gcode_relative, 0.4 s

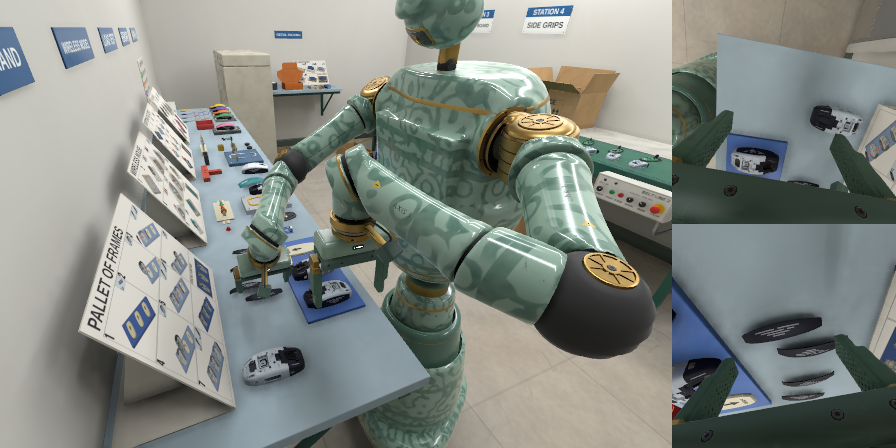R 468 -60 46, 0 -42 -91, 100 -1 0, 102. L 366 203 200, 0 0 -100, 100 -5 0, 103. Base. Camera 564 584 583, -35 -79 -51, -92 40 2

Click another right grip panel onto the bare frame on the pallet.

T1 G91 G1 X0.9 Y0.6 Z-1.8
